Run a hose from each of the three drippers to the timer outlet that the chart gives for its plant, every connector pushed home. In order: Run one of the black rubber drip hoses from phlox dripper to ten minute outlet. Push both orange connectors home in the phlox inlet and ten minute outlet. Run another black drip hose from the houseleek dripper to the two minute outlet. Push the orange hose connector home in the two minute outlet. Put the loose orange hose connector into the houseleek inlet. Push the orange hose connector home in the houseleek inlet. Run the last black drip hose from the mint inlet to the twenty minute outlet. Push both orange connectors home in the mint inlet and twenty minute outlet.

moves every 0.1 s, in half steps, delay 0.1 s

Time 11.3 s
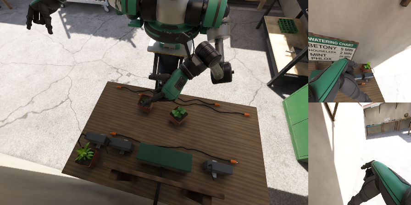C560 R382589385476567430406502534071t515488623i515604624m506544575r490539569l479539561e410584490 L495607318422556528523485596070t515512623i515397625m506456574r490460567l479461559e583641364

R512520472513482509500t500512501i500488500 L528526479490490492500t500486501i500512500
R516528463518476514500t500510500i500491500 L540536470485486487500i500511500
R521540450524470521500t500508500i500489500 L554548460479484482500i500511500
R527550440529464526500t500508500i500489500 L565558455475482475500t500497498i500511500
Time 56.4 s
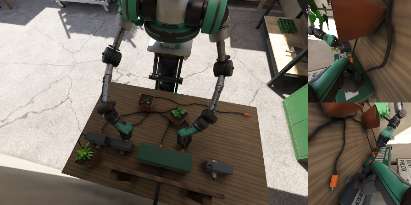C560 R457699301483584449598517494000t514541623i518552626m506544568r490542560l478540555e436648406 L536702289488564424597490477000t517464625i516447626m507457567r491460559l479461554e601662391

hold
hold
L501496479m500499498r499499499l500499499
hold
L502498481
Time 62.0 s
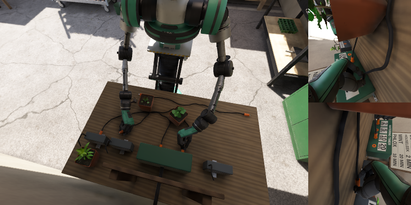C560 R451709314445560442573500432012t514528625i515567626m506543574r490540566l479539560e448671441 L536702288488562423597490478000t518464625i526448626m507455562r490457556l478458551e601662392

hold
Rt501505500i501493500
Rt500506499i501492499
Rt500502499i501496499
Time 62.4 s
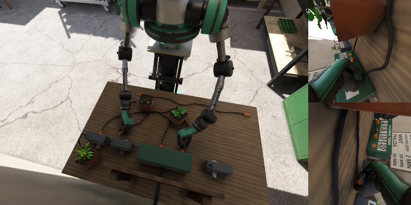C560 R451709313445560442573500432005t515533625i515562626m506543574r490540566l479539560e448671441 L536702288488562423597490478000t517464625i526448626m507455562r490457556l478458551e601662392

Rt501507498i502490497m500500499r500500499l500500499
Rt502514495i503484494m500500497r500500497l500500497
Rt502518494i503480493l501500497
Rt502520492i504478491m500500497r500500497
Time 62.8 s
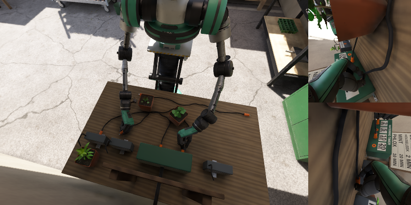C560 R451709313445560442573500432003t515534624i516561626m506544573r490540565l478539558e448671440 L536702288488562423597490478000t518464625i526448626m507455562r490457556l478458551e601662392

R499496502t502522492i504477491m500500497r500500497l501501498
R500490502t502522491i504477490m500500497l501500498
R502486500500494500500t502519493i503480492m500500497r500500497l500500498
R505482497500488502500t502512496i501486495m500500497r500500497l500500498
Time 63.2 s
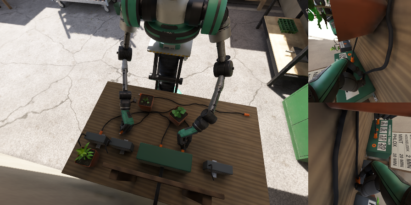C560 R451708314445560442573501432002t515535624i517560626m506544569r490540561l479540555e448671441 L536702288488562423597490478000t517464625i526448626m507455562r490457556l478458551e601662392

R509480494501482504500t504509497i497489496m500500497l500500498
R514476490503478505500t505510497m500500497r500501497l500501498
R518474487503470505500t503511497i501490497m500500497l500501498
R519472487506466507500m500501498
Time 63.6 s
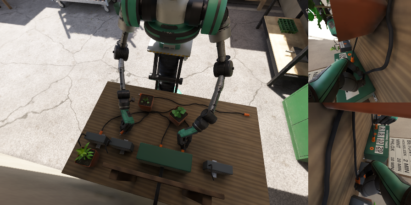C560 R453705312450560437580503440003t515534624i516559626m506544565r490540558l479540553e441668439 L536702288488562423597490478000t517464625i526448626m507455562r490457556l478458551e601662392

R519474487508464506500t501514496i502488496m500501498r499501499l500501499
R519474487508464506500t502516495i503485495e447452461
R519474487510462506500t502518494i503483494r500501499e457454459
R519474487510464508500t502520492i503480492r500502499e469458458
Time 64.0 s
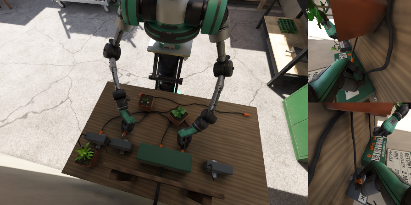C560 R457700309463561430591510461003t516534624i516560626m507545563r490542557l478541551e429659432 L536702288488562423597490478000t517464625i526448626m507455562r490457556l478458551e601662392

R518476489510468508500t502522492i503478491
R518480489508472506500t502520493i503480492
R515484492507476504500t502517494i503482493
R511488495505482505500t501510497i502489497
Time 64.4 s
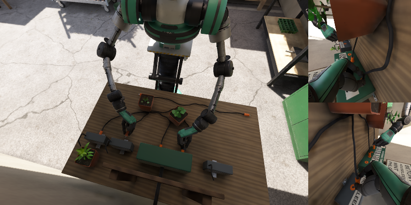C560 R461696307475563427597517483002t516535624i515560626m507545562r490543556l478542551e424652424 L536702288488562423597490478000t517464625i526448626m507455562r490457556l478458551e601662392

R505492497
hold
Ri502488496
hold
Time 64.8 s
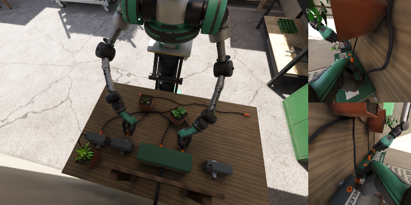C560 R462695306480565426598520491003t516535624i516560626m507545562r490543556l478542551e424650422 L536702288488562423597490478000t517464625i526448626m507455562r490457556l478458551e601662392

hold
R500498502
R497502503
R488514503500498500500
R482524500
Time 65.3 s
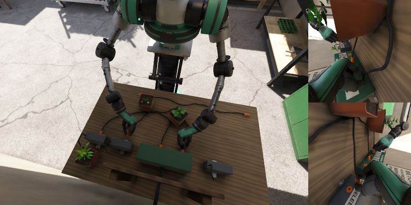C560 R462695306480565426598520491003t516534624i516560626m507545562r490543556l478542551e424650422 L536702288488562423597490478000t517464625i526448626m507455562r490457556l478458551e601662392

R479528499t500510497i501490497
R483524498
R485516496
R490508494
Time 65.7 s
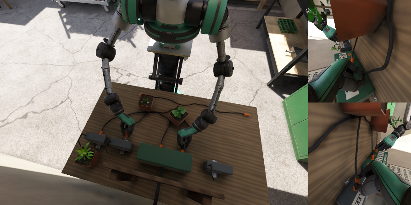C560 R459700306481565426598520492003t516534624i515560626m507545562r490543556l478542551e425651422 L536702288488562423597490478000t517464625i526449626m507455562r490457556l478458551e601662392

R496502493
R498500492
R498500492
R498500490
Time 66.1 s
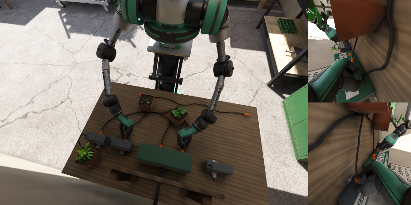C560 R457701304481565426598520492003t516534624i515560626m507545562r490543556l478542551e426651421 L536702288488562423597490478000t517464625i526448626m507455562r490457556l478458551e601662392

R498500490
R498498490
Ri502488496
R499498494500500500500t499512496i502486495
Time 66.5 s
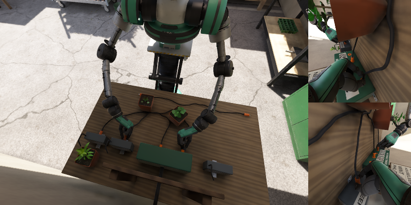C560 R457701303481565426598520492003t516535624i515560626m507545562r490543556l478542551e427651419 L536702288488562423597490478000t517464625i526448626m507455562r490457556l478458551e601662392

Rt500514495i503484494
Rt500516495i503483494
Rt500519493i504480492
R499496494i504479492
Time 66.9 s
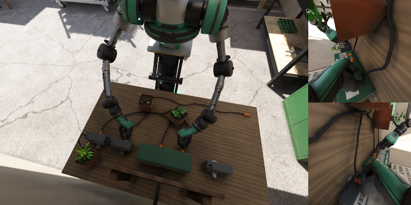C560 R457701302481565427598520492003t517535624i516560626m507545562r490543556l478542551e427651419 L536702288488562423597490478000t517464625i526448626m507455562r490457556l478458551e601662392

R496494493
R498494490
R499496488
R499496488
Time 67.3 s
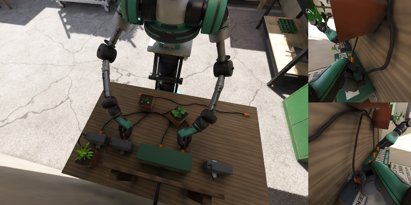C560 R456701302480565427598520492002t517535624i521560626m507545562r490543556l478542551e427650418 L536702288488562423597490478000t517464625i526449626m507455562r490457556l478458551e601662392

hold
hold
R499498494t500516494
R500498498t500507498i498492497
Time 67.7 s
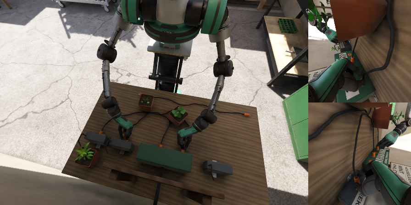C560 R456701302481565427598520492002t517535624i522560626m507545562r490543556l478542551e427650418 L536702288488562422597490477000t517464625i526449626m507455562r490457556l478458551e601662392

R500500502498504500500t500499500i500501500
R501500506498510500500t500499500
R507502519496514501500t500498500i501501500
R511504530496514501500t500498500i501501500
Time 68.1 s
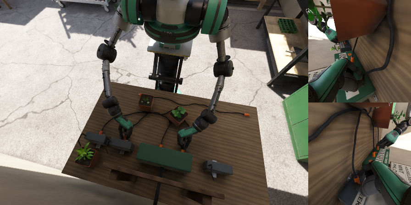C560 R456701302478565427597520489005t518534624i521562627m507545562r490543556l478542551e426651419 L536702288488562423597490478000t517464625i526449626m507455562r490457556l478458551e601662392

R514506534496514501500t500496500i501503500
R512504526496512501500t500496500
R508502515496508501500i500503500m500500501
Rt499499500i497501499m500499505r500499502l500500503
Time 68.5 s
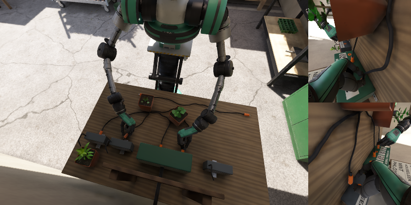C560 R458702308471563428596520479010t518530624i522565627m507545562r490543556l478542551e425653425 L536702288488562423597490478000t517464625i526449626m507455562r490457556l478458551e601662392

R500498502t498500500i495500499m500498507r500498506l500499503
Rm500498508r500498504l501498506
Ri497500500m500500506r500498506l500499503
Rt499500500i497500500m500501504r500499505l500500503
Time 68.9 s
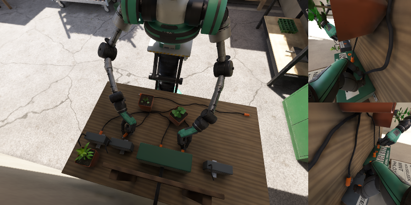C560 R459702308470562427595520477011t516529624i518566626m507543569r490541560l478540555e425654426 L536702288488562423597490478000t517464625i526449626m507455562r490457556l478458551e601662392

Rl500500502 L500498502500500500500
Rm500500502r500500502
Rr500500501
Rl501500501
L500498500500500500500
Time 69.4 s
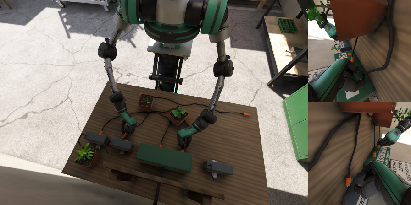C560 R459702308470562427595520478011t515529624i515566626m507543574r490540566l478540558e425654426 L536702288489562422597490478000t517464625i526448626m507455562r490457556l478458551e601662392

Rl500499501
Rl500499501
L500500502
Rt500499500 Li493515494
R499500502499508496500t500495500i500504500 Lt499485495i493512495m500500502r500500501l500500501
R497504503498518490500 Lt499497497i493501498m500501505r500501502l500500503
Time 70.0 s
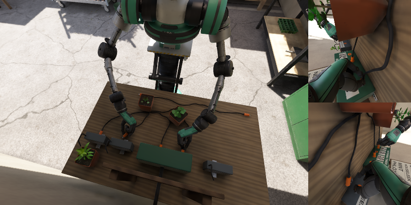C560 R459702308470562428595520477011t515528624i515566626m507543574r490540566l478539560e425654426 L536702288489562423597490478000t516464625i523448626m507455562r490457556l478458551e601662392

R495508505497526486500t500497500 Lt500510499i496488500m500500508r500502505l501502507
R495510505497530486500 L500500500500502500500t500512499i497480500m500502509r500502508l500502505
R495508505497530486500 L500504502502502500500t500513500i498479498m499501507
R495508503497530486500 Lt500507500i497489498r500501505l500500502
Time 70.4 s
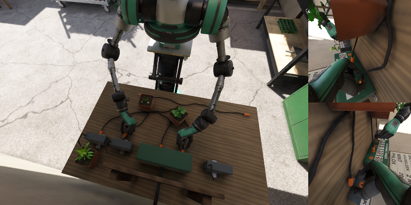C560 R457703309463564432591511460017t515524624i515570626m507543575r490540566l478539560e428658429 L536702288488562423597490477013t515473624i517434626m507457572r490459563l478460557e601662392

R493508506497530486500 Lt500502500i498498499r500500502
R495508505497530486500 Ll501500502
R495512505496524491500 Li500502501
R499520502
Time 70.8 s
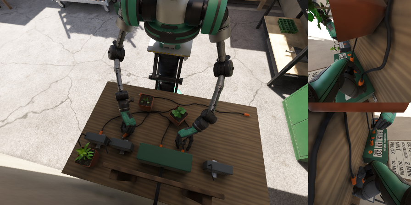C560 R456705310456566439582501443017t515524624i515570626m507543575r490540566l478539560e436664433 L536703288488563423597490477021t515478624i515428625m506457574r490460566l479460559e601662392

R498524500
R500520500500500500500
R500514500
hold
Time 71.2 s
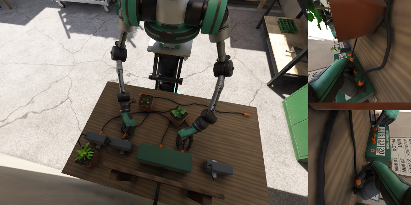C560 R456709310455566440580500440017t515524624i515569626m507543575r490540566l478539560e439666435 L536703288488563423597490477020t515478624i515429626m506457574r490460566l479460559e601662392

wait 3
Rt501501500i500499500
Rt501505500i500495500
R500502498
Rt501505500i501494500
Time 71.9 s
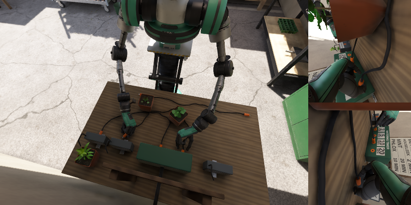C560 R456709310455566440580499440016t514525624i515569626m507543575r490540566l478539560e440666435 L536702289488563423597490477020t515478624i515429626m506457574r490460566l479460559e601662392

Rt501505500i501493500
Rt501504500i501494500
Rt501504500i501492499
Rt500504500i501492499
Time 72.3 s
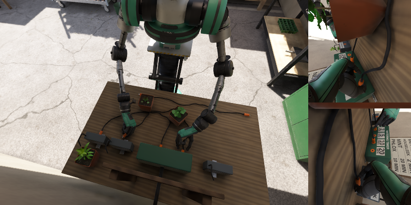C560 R456709310455566440580499440008t515531624i515563626m507543575r490540566l478539560e440666434 L536703289488563423597490477020t515478624i515429626m506457574r490460566l479460559e601662392

Rt500504500i501493499
Rt501504499i501494498m500500499
Rt501510497i502488496m500500497r500500498l501501498
Rt502516494i503483493r500500497
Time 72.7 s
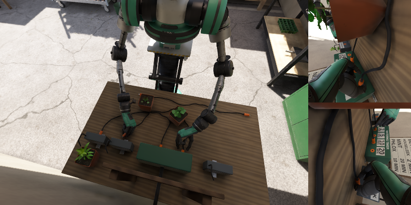C560 R456709310455566440580499440004t515532625i515560626m507543574r490540566l478539560e440666434 L536702289488563423597490477020t515478624i515429626m506457574r490460566l479460559e601662392

R499500502t503521492i504478491m500500497l501500497
R499494502i504478490m500500497r500500497l500500497
R500488502500498502500t502522492i504477490m500500497r500500497
R504486499501492504500t502515495i502483494m500500497r500500497l500500498
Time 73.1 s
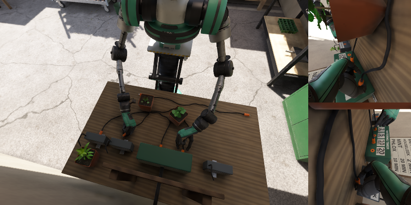C560 R456708310455566440580500440002t515534624i517559626m507544571r490540563l479539556e439666434 L536703288488563423597490477020t515478624i515429626m506457574r490460566l479460559e601662392

R507482496499486506500t502509497i498489496m500500497r500500497l501501498
R509478494500482508500t504510497m500500497l501501498
R515474492500476508500t504510497m500500497r500501497l500501498
R517470492504470509500t504511497i501490497m500500497l500500498
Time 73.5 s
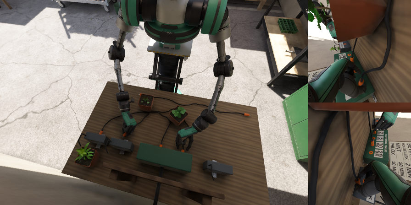C560 R457705310457564436584503446003t514533624i516558626m507544567r490540559l479540554e435664433 L536703288488563423597490477020t515478624i515429626m506457574r490460566l479460559e601662392

R516468490507468511500t503512496i502489496l500501498
R516468490511468510500t502515495i502486495m500501498r500501499
R516472490513470509500t501512497i502488496l500501499
R516474490513472509500t501514496i502486495r499501499
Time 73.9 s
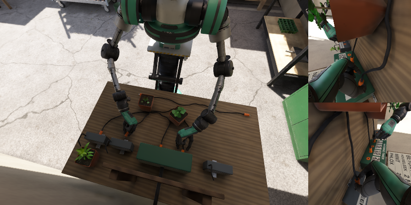C560 R460700308466564431593512465003t516533624i516559626m507544564r490541557l479541551e427656427 L536703288488563423597490477020t515478624i515429626m506457574r490460566l479460559e601662392

R512480491512476507500t501512497i502488496r499501499
R511482493510482506500
R507488496507490502500t501511497i502489497r500501499
hold
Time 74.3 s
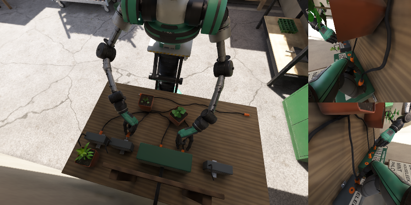C560 R463696306474568432596519482004t516533624i516559626m507545563r490542556l478542551e425650420 L536703288488563423597490477020t515478624i515429626m506457574r490460566l479460559e601662392

R500498500502498500500r500501500
hold
hold
R490510500500498500500
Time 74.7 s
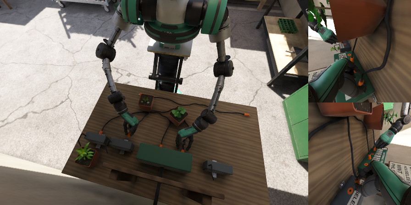C560 R464695306475569432597520485004t516533624i516559626m507545563r490543556l478542551e425650419 L536703289488563423597490477020t515478624i515429626m506457574r490460566l479460559e601662392

R480520503500496500500t500510497
R472526503502494500500
R476524502502494500500i501489496
R481518496500496500500
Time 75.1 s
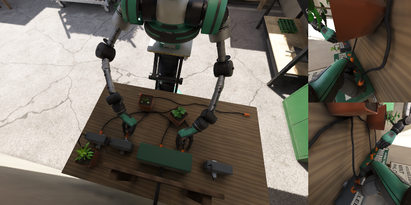C560 R461698306477569432597520487004t516533624i516559626m507545563r490543556l478542551e425649420 L536703288488563423597490477020t515478624i515429626m506457574r490460566l479460559e601662392

R488512495
R494504493
R497500495
R498500492
